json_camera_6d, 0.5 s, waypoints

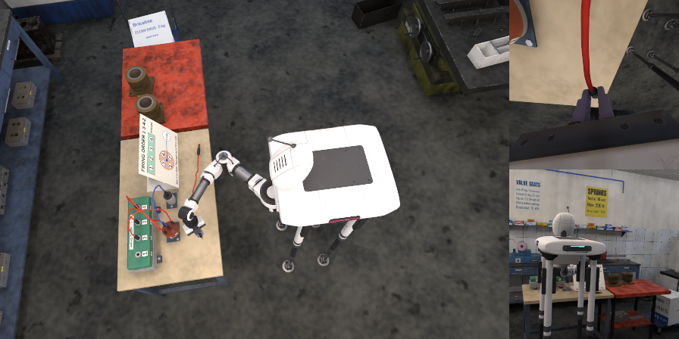R -305 358 1915, 18 60 78, 84 -51 20, 14. Base. Camera 2018, -3 -42 -91
{"arm": {"position": [-0.305, 0.358, 1.915], "rotation": [-0.514, -0.614, 0.599, 0.838, -0.509, 0.197], "gripper": 0.014}, "base": [0.000, 0.000, 0.000]}

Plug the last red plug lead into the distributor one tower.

{"arm": {"position": [-0.345, 0.332, 1.887], "rotation": [-0.820, -0.567, 0.081, 0.560, -0.765, 0.318], "gripper": 0.000}, "base": [0.000, 0.000, 0.000]}
